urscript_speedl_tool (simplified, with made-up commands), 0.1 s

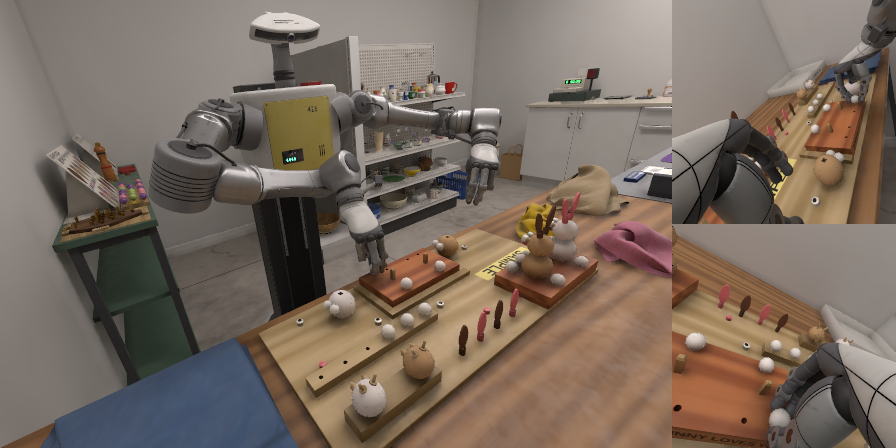R 54 375 622, 8 100 -3, 24 -5 -97, 16, tips 16 34 134, 26 65 136, 7 67 135, -11 46 61. L 337 303 812, -21 97 -15, 17 19 97, 44, tips 14 -21 134, 26 -81 135, 7 -81 135, -11 -43 72. Base. Camera 441, -4 39 92, 100 9 0

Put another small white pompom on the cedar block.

right: speedl(in_tool([0.004, 0.002, 0.020, 0.00, 0.00, 0.00]), a=5)
right: rq_move(253)
right: set_thumb([-0.008, -0.022, 0.004])
right: set_index([0.003, 0.012, 0.001])
right: set_middle([0.000, 0.000, 0.000])
right: set_ring([0.000, 0.000, 0.000])
left: speedl(in_tool([0.000, 0.000, 0.000, 0.00, 0.00, 0.00]), a=5)
left: rq_move(146)
left: set_thumb([0.000, 0.000, 0.000])
left: set_index([0.000, 0.000, 0.000])
left: set_middle([0.000, 0.000, 0.000])
left: set_ring([0.000, 0.000, 0.000])
set_base([0.000, 0.000, 0.00])
